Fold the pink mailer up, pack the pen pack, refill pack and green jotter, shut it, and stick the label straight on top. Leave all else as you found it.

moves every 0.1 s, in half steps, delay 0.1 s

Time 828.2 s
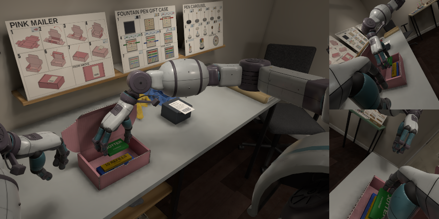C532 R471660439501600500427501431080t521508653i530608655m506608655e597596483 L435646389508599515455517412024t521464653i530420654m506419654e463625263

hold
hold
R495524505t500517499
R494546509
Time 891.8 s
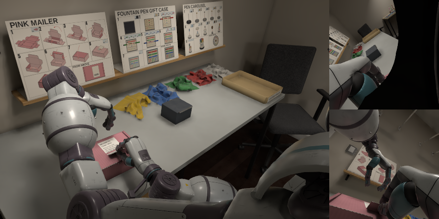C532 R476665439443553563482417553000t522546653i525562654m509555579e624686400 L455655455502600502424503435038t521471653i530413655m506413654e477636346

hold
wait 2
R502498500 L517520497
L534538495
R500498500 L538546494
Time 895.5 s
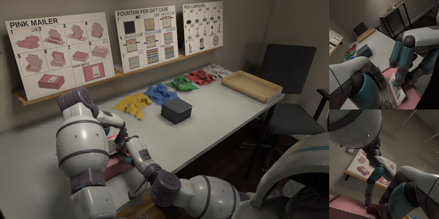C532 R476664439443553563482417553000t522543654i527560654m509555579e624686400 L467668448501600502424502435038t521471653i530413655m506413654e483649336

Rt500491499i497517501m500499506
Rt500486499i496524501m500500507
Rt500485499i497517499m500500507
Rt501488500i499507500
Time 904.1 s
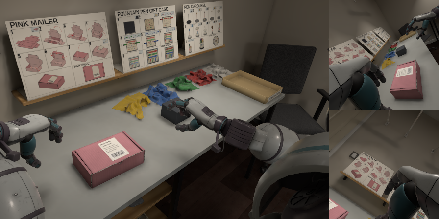C532 R525636458439562550452421539039t521517653i521598654m509555593e679659442 L428636398510595529469531410070t521487654i530397655m506397654e476652295

hold
hold
hold
hold
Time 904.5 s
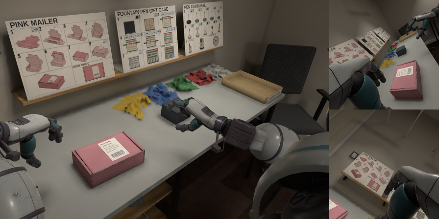C532 R525636458439562550452421539039t521517653i521598654m509555593e679659442 L428636398510595529469531410070t521487654i530397655m506397654e476652295

hold
hold
hold
hold
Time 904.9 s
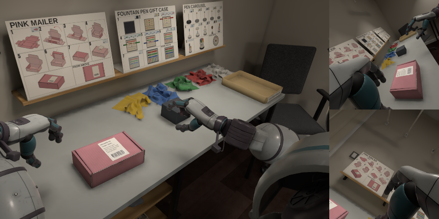C532 R525636458439562550452421539039t521517653i521598654m509555593e679659442 L428636398510595529469531410070t521487654i530397655m506397654e476652295

done
